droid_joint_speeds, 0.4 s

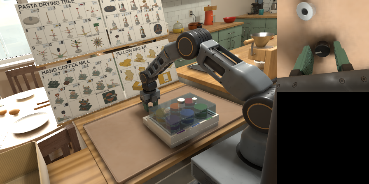R joints -9 52 77 -1 46 13, 626 85 28, 10 0 -99, -5 -100 0, 44. Torso joints 506. Base. Camera -220 528 552, 83 -38 -41, -46 -88 -13

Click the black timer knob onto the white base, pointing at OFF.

[0.00, 0.01, 0.00, 0.00, 0.00, 0.00, 0.79, 0.000, 0.000, 0.000, 0.000]
